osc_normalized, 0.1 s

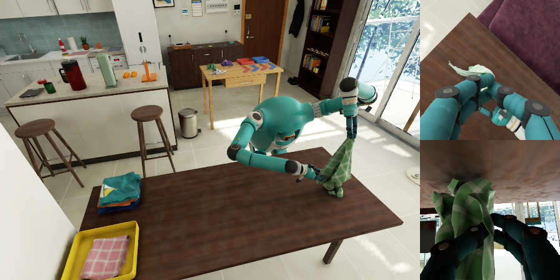R 537 4 93, 0 88 -48, -100 0 0, 0, tips 0 -6 146, 12 6 148, -12 7 147. L 558 67 364, 47 0 -88, 55 -79 29, 0, tips 0 6 146, 12 -2 147, -12 -3 147. Base. Camera 1253 -731 959, -81 14 -58, 20 98 -5

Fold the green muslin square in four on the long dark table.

[0.000, 0.000, 0.000, 0.000, 0.000, 0.000, 1.00, 0.000, -0.015, 0.000, 0.000, 0.000, 0.000, 0.000, -0.006, 0.001, 0.000, 0.000, 0.000, 0.000, 0.000, 0.000, 1.00, 0.000, 0.000, 0.000, 0.000, 0.000, 0.000, 0.000, 0.000, 0.000, 0.000, 0.000, 0.000]
